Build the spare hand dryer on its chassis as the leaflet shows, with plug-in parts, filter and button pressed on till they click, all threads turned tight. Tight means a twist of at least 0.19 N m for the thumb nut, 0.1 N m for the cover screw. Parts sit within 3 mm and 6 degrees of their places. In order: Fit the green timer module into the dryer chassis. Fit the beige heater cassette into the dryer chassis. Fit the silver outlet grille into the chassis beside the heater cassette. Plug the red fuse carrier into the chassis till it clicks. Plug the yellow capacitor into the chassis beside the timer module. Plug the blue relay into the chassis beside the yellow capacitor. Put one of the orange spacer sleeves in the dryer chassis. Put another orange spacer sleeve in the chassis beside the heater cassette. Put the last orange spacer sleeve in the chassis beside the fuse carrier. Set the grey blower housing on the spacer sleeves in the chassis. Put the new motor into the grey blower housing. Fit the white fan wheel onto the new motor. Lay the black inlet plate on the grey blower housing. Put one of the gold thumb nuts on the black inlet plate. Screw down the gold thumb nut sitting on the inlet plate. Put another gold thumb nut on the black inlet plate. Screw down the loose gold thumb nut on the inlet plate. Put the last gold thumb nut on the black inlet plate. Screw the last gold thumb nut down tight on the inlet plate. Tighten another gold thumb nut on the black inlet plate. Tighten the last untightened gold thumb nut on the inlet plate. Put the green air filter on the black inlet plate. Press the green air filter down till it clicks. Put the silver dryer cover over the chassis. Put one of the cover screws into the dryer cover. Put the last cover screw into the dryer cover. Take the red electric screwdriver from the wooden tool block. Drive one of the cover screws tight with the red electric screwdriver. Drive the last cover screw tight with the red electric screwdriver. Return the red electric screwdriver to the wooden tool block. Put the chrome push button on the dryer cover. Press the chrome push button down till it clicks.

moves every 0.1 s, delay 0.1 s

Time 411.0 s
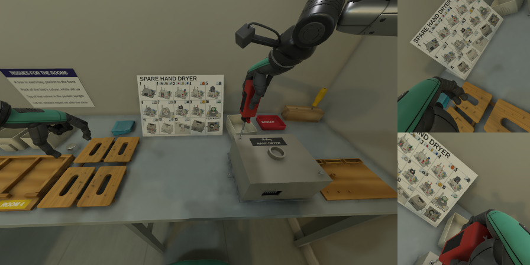C541 R542549345500600501496499600035t517524624i522573626m505574625r488564621l473567609e612505269 L408573318500600499456499410063t515492625i523414626m506413626r490459566l479461560e375535217

hold
hold
hold
R501505500
Rt513550474i497467487m498476492r501496498
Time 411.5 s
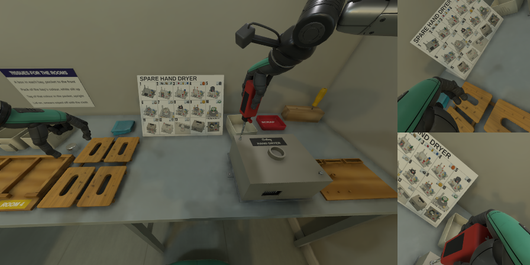C541 R542549345500600501495499600035t508524623i523571625m507576625r487566622l473567609e612505269 L408573318500600499456499410063t515492625i523414626m506413626r490459566l479461560e375535217

Rt517550474r501493498
Rt522551474i497471488r501490497
Rt526552473
hold
R501504499499501500500t527553471i488474487m497475491r501495498
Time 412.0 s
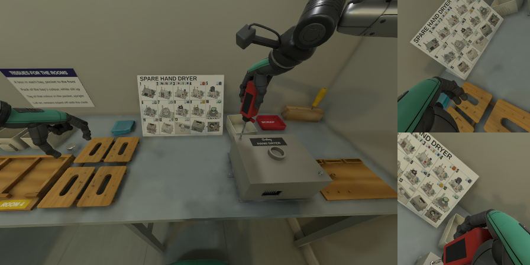C541 R542549345500600501494499600032t502523622i532563624m508576625r487565622l473567609e612506269 L408573318500600499456499410063t515492625i523414626m506413626r490459566l479461560e375535217

R501504499499499500500i487474487r501498499
R502504499499497500500
R502503500499496499500i496472488r502494498
R502503500499496499500
R502503500499495500500i498472488m498476491r502496499
